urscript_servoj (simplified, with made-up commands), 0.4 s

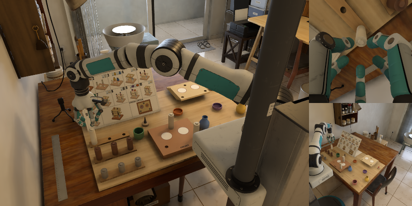R joints -46 64 48 0 69 -39, 566 522 164, 0 0 -100, 9 100 0, 46, tips 0 -31 146, 29 -10 147, 18 25 147, -18 25 146, -29 -9 147. Torso joints 740. Base. Camera -374 554 860, 77 -29 -57, -38 -93 -4
servoj([-0.8009, 1.1126, 0.8315, -0.0026, 1.1980, -0.6758])
rq_move(182)
set_thumb([0.000, -0.031, 0.146])
set_index([0.029, -0.010, 0.147])
set_middle([0.018, 0.025, 0.147])
set_ring([-0.018, 0.025, 0.146])
set_little([-0.029, -0.009, 0.147])
set_torso([0.740])
set_base([0.000, 0.000, 0.0000])

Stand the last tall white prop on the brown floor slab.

servoj([-0.8010, 1.1789, 0.8422, 0.0022, 1.1156, -0.6776])
set_index([0.029, -0.010, 0.146])
set_middle([0.018, 0.024, 0.146])
set_ring([-0.018, 0.025, 0.147])
set_little([-0.028, -0.009, 0.147])
set_base([0.000, 0.000, 0.0003])
